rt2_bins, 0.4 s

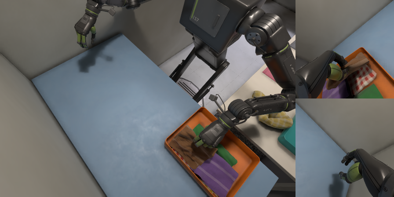R 540 -333 216, 15 4 -99, 96 25 15, 29, tips 15 25 124, 24 69 126, 6 69 125, -10 40 66, -22 39 60. L 431 358 108, 20 0 -98, -98 0 -20, 0, tips 16 -42 122, 24 -56 125, 7 -55 125, -11 -42 56, -22 -42 51. Base. Camera 745 315 830, -34 -32 -88, -76 65 5

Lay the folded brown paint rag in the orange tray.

0 128 128 128 128 128 128 177 128 128 128 128 128 128 128 128 128 128 128 128 128 128 128 110 129 110 129 125 128 255 128 128 128 128 128 128 128 128 128 128 128 128 128 128 128 128 128 128
